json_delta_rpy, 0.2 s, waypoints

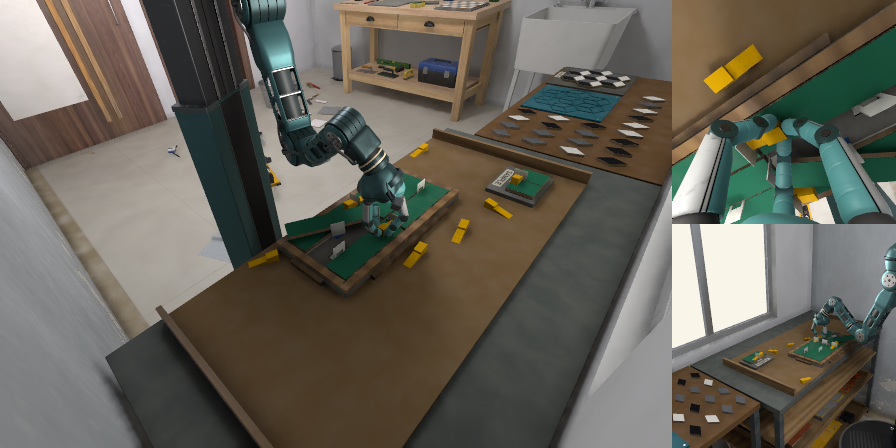R 418 -261 52, 2 -9 -100, -100 -1 -2, 10, tips 0 -18 151, 5 3 151, -15 8 151. Base. Camera 521 -842 563, -26 72 -64, 96 28 -7

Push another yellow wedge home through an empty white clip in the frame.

{"arm": {"position": {"x": 3.9, "y": 5.8, "z": -2.1}, "rotation": {"roll": 0.1, "pitch": 0.0, "yaw": 0.0}, "grip": 0.00, "thumb": {"thumb_x": 0.0, "thumb_y": 9.8, "thumb_z": -4.6}, "index": {"index_x": -7.2, "index_y": -4.1, "index_z": -4.9}, "middle": {"middle_x": 10.0, "middle_y": -10.0, "middle_z": -6.0}}}
